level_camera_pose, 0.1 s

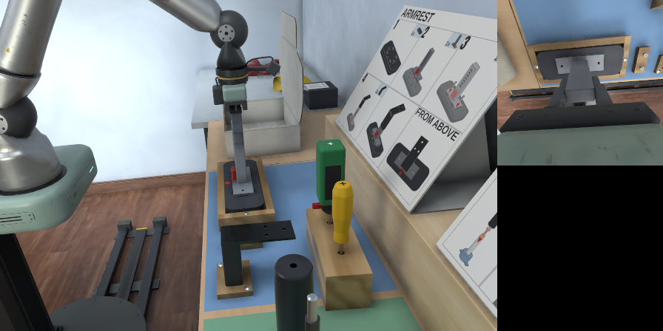R -49 323 822, -1 100 0, 8 0 -100, 42. Camera 485, -3 44 90, 100 7 0
R488581455499600500508500400042

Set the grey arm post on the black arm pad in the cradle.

R488581455499600500508500400063
